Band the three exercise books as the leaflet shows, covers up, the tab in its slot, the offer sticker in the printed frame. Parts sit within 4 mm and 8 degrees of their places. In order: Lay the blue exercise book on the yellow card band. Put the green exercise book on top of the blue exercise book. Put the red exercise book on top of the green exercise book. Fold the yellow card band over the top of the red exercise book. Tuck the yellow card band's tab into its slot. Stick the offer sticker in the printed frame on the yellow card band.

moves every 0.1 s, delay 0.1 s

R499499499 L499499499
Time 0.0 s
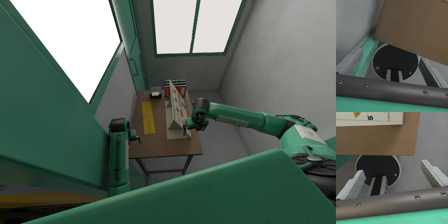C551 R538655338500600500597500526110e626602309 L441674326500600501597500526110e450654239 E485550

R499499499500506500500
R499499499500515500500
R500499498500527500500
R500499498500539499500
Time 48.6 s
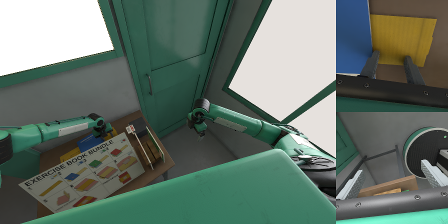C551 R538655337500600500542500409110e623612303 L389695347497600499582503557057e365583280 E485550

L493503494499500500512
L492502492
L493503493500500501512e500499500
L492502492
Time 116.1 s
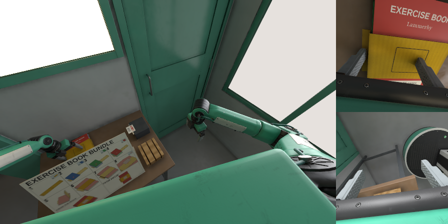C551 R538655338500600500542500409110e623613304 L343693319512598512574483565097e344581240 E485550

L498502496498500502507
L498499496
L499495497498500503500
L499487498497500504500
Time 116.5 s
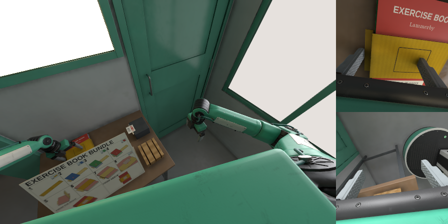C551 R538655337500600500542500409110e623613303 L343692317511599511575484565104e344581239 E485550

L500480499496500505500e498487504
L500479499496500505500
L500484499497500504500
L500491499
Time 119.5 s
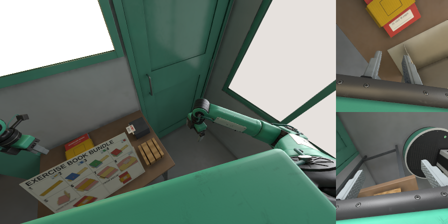C551 R538655338500600500542500409110e623613304 L352635299505600501600495493040e339559208 E485550

hold
hold
B500500494
B501499483
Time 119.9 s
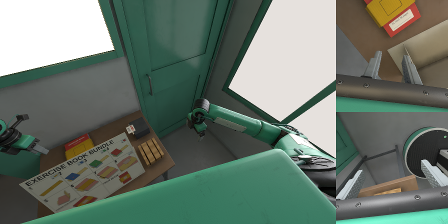C551 R538655338500600500542500409110e623613304 L352635299505600500600495493040e340559208 E485550

B502498470
B502497458
B503496447
B504495438
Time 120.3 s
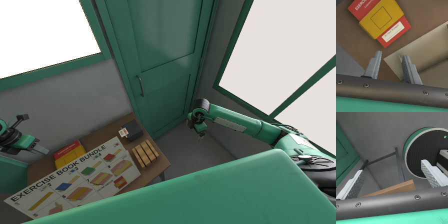C551 R538655338501600500542500409110e622613306 L352636299506600500600494493040e340559205 E485550

B504495430
B503495425
B504495422
B504494420
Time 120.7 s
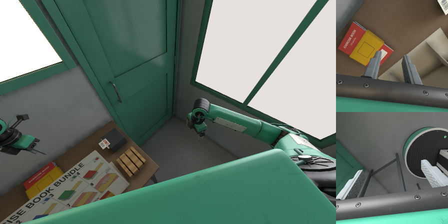C551 R538655337500600500542500409110e621612306 L352635298505600500600495493040e340559203 E485550

B504494420
B504494424
B504495429
B503496436
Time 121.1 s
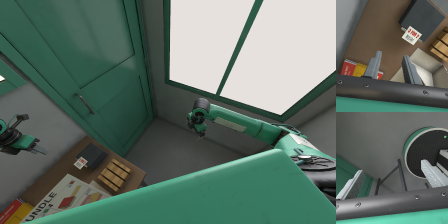C551 R538655337500600500542500409110e621612306 L352635298505600500600495493040e339559203 E485550

B503497446
B502497455
B502498469
B501498480
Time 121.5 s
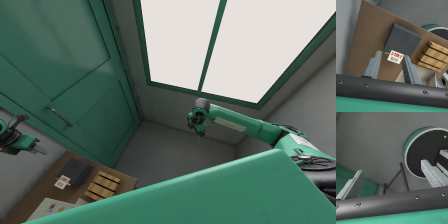C551 R538655337500600500542500409110e622612305 L352635298505600500600495493040e339559206 E485550

hold
hold
hold
hold
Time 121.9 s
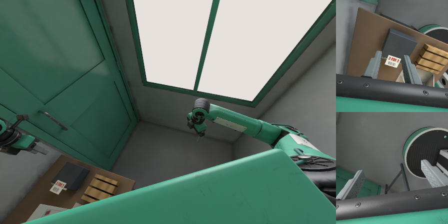C551 R538655337500600500542500409110e623613303 L352635298505600500600495493040e339559208 E485550

hold
hold
hold
hold
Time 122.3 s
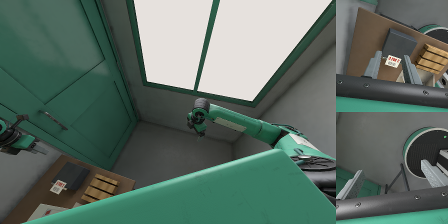C551 R538655338500600500542500409110e623613303 L352635299505600500600495493040e339559208 E485550

E503500
E519501
E546502
E580504
E611506
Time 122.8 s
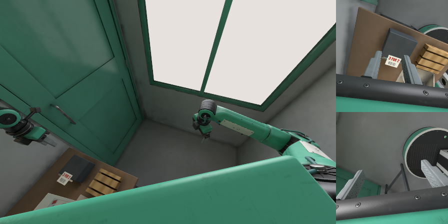C551 R549655333500600500532500405110e630612291 L360635313505600500598495483040e338559225 E491551

E637508
E652508
E656508
E649508
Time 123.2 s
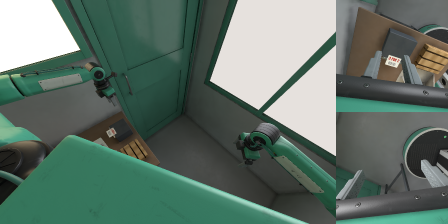C553 R596654292500600500477500403110e642612212 L426635376505600497574495433040e361558313 E524552

E632507
E606506
E571504
hold
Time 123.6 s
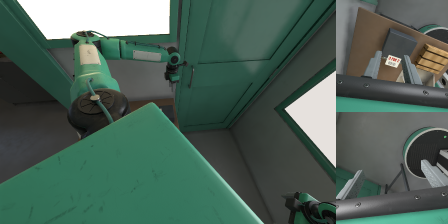C554 R614654233500600500430500429110e612611141 L513634394502600495528495404040e424558374 E555554

hold
hold
hold
hold
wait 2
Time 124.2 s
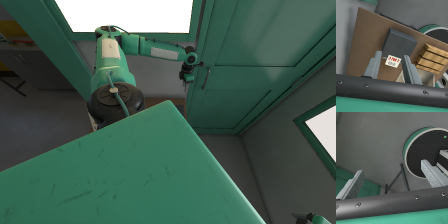C555 R614654223500600500424500436110e604611132 L527634392502600495520495402040e437558380 E560554

hold
L500502499500501499500
L500506500501503497500
L499511502502505495500
L499516503503507494500
L498520503503509492500
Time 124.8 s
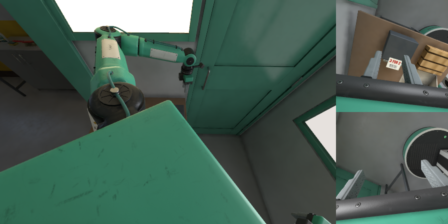C555 R614654223500600500424500436110e604611132 L527637393505600496516495401040e436558380 E560554

L498523503504511490500
L497524504506513488500
L495525504508515488500
L492525503509517487500
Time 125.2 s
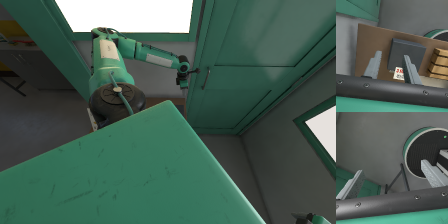C555 R614654223500600500424500436110e604611132 L527647395518598501500501400040e432559378 E560554

L491524501511519486500
L488521500512521485500
L486517498514522486500
L483513496515523486500
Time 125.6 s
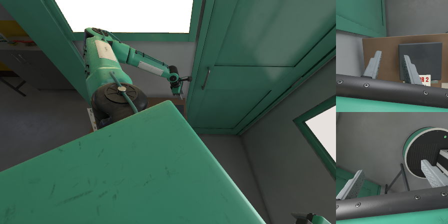C555 R614654223500600500424500436110e604611132 L523657396538592508475519405040e425558375 E560554

Re500501501 L480510492516524486500e486487492
L475505489517524486500
L469502484518526487500
L465497482519525488500
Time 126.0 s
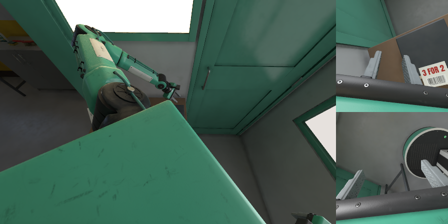C555 R614654223500600500424500436110e604611132 L516662394558581512453545424040e419553371 E560554

L468492482517522489500e491480492
L468489480516521489500e495477494
L469487478515520490500e499477496
L472484479514519491500e499477496
